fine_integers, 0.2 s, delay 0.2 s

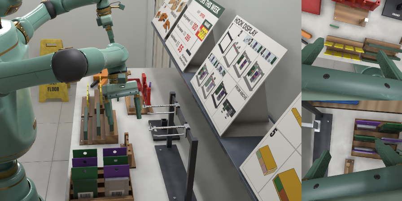R 484 -205 266, 14 -40 -91, -95 -32 0, 93. L 467 402 363, 26 0 -97, 0 -100 0, 110. Base. Camera 398 -1288 856, 14 89 -43, 99 -14 4
48406,-20531,26576,23121,-16531,5168,9307,46728,40188,36289,31147,-3,4049,11000,0,0,0

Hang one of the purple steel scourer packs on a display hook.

45938,-19689,22175,20758,-18931,4530,9307,46728,40190,36287,31144,-3,4049,11000,3,0,0
